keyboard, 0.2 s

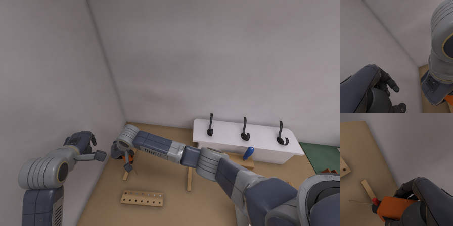R -209 654 352, 21 91 34, -96 26 -9, 36, tips 16 20 124, 21 71 125, 5 71 125, -12 70 122, -27 66 109. L -293 493 293, -5 97 25, 20 26 -95, 13, tips 15 -27 124, 15 -67 126, 6 -43 74, -10 -41 66, -22 -39 60. Base. Camera 1707, 0 71 70, 100 0 0

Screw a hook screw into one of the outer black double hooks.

R> a19 f13 s29 k1 q2 l1 x15
